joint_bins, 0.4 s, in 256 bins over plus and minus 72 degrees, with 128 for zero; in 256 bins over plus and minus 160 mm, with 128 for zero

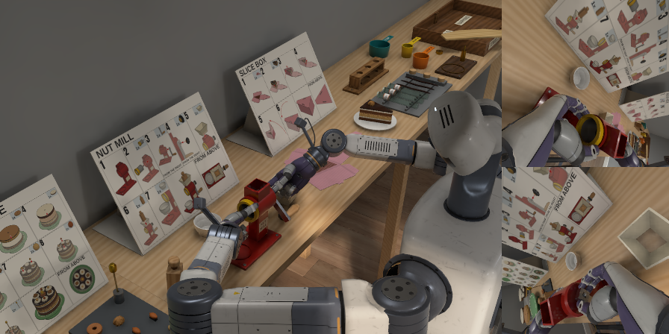R joints 46 57 -49 94 110 -49 79, 588 -178 975, -2 100 -7, 65 -4 -76, 16, tips 14 33 124, 24 63 125, 6 64 124, -10 43 56, -22 41 51. L joints 85 33 -105 97 79 -11 137, 588 -67 975, -1 -100 -1, -65 0 76, 54, tips 14 -12 124, 24 -80 125, 6 -81 125, -10 -43 56, -22 -42 51. Torso joints 674. Base. Camera -162 987 1956, 48 -69 -55, -82 -58 1

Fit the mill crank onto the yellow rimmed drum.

128 128 128 128 128 128 128 10 123 103 138 130 140 132 128 141 134 128 128 128 128 128 128 128 128 128 128 128 128 128 103 128 128 128 128 128 128 128 128 128 128 128 128 128 128 128 128 128 128 128
